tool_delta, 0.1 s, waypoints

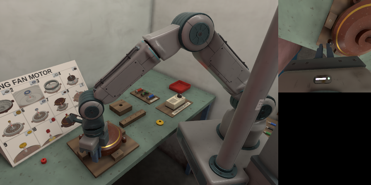R -125 525 431, 0 100 -1, 27 1 96, 12. Camera 590, 3 51 86, 100 -5 0

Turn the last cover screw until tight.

R516502500499500500501
